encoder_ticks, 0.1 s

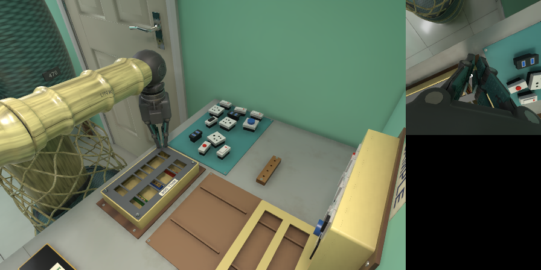R joints 94 35 81 122 -90 -81 -36, 576 -12 839, -2 1 -100, 84 54 -1, 8. Torso joints 560. Camera 924 -485 1321, -31 70 -64, 93 37 -4
3121,2442,2964,3433,1029,1121,1636,8,560

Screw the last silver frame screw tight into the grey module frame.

3137,2438,2946,3426,1027,1143,1927,0,560
